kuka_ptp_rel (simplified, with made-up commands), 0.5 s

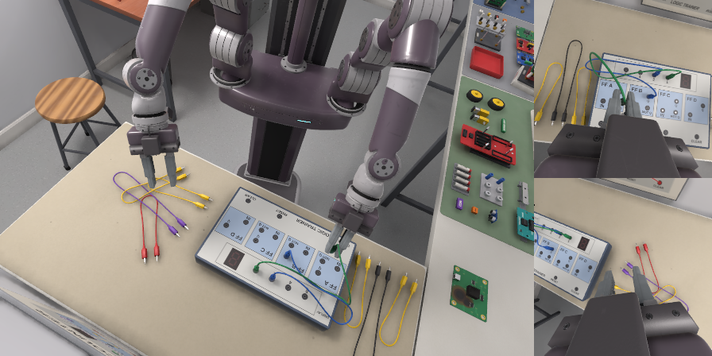R joints 15 5 28 99 43 29 -67, 509 -231 211, 48 22 -85, 32 -95 -6, 35. L joints 4 28 3 113 77 11 -93, 556 183 164, 56 -15 -82, -26 -97 0, 12. Torso joints 713. Base. Camera 841 -3 806, -56 0 -83, -18 97 12

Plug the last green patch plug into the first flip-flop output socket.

R: PTP_REL {A1 5.59, A2 2.21, A3 -3.19, A4 0.23, A5 -13.24, A6 1.06, A7 10.32}
L: PTP_REL {A1 -0.55, A2 -1.73, A3 20.04, A4 -14.05, A5 22.31, A6 -0.23, A7 -22.26}
L: GRIP(0.0)
